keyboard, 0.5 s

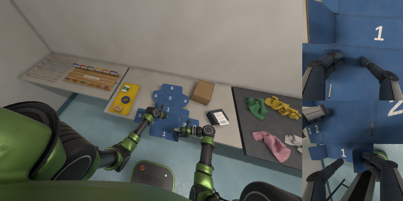R 192 829 278, -47 87 18, 85 50 -19, 44, tips 0 -31 146, 12 30 147, -12 31 147. L 83 876 457, 2 89 45, 97 8 -22, 43, tips 0 30 145, 12 -30 147, -12 -30 147. Base. Head 15 55. Camera 1698, 0 82 58, 100 0 0

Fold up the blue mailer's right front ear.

R> a27 f36 w6 l2 x2 index 0 0 -1 middle 0 -1 -1 L> z3 middle 0 1 0
